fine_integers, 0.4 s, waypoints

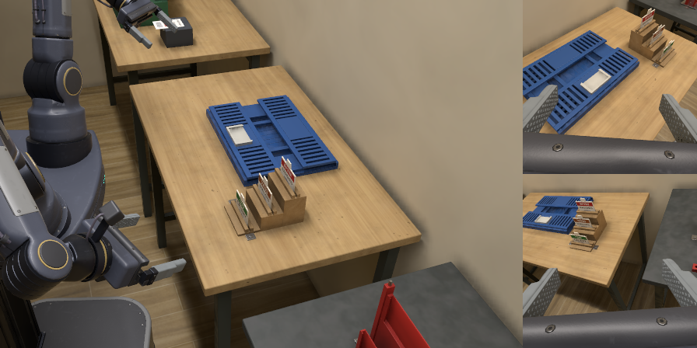R 353 -400 357, 59 65 -47, 67 -72 -17, 110. L 301 475 322, 72 -48 -50, -57 -82 -4, 110. Base. Camera 453 -1061 1024, 8 78 -62, 100 -7 5
35333,-40028,35727,-22126,-7398,-12159,11000,30144,47483,32245,23891,-7718,13961,11000,0,0,0

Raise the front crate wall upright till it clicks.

35830,-39748,35673,-22164,-7407,-12096,11000,30635,47727,32014,23878,-7715,13928,11000,7993,4166,17
